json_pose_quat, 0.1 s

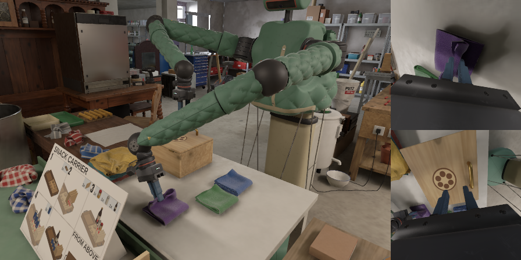R 590 -171 253, 0 0 -100, -99 -15 0, 34. L 906 96 51, -7 46 -88, 15 -87 -47, 12. Camera 1326 798 616, -60 -72 -35, -77 63 2
{"right": {"position": [0.590, -0.171, 0.253], "rotation": [0.000, -0.758, 0.653, 0.002], "gripper": 0.034}, "left": {"position": [0.906, 0.096, 0.051], "rotation": [0.241, -0.967, -0.080, 0.017], "gripper": 0.012}}

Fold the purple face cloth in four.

{"right": {"position": [0.590, -0.170, 0.253], "rotation": [0.000, -0.758, 0.653, 0.001]}, "left": {"position": [0.909, 0.087, 0.038], "rotation": [0.249, -0.965, -0.078, 0.017], "gripper": 0.005}}
